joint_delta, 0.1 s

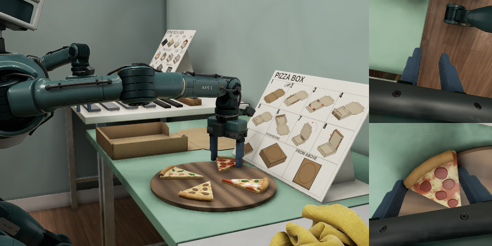R joints 99 30 -109 54 105 -83 -1, 610 -277 827, 1 0 -100, 39 -92 0, 80. L joints 85 79 -65 136 109 -96 -30, 296 257 906, 0 -17 -98, -100 -1 0, 28. Torso joints 255. Base. Camera 57 -1303 1198, 37 90 -22, 92 -38 0

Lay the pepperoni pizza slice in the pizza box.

R500500500500500500500497 B500500500
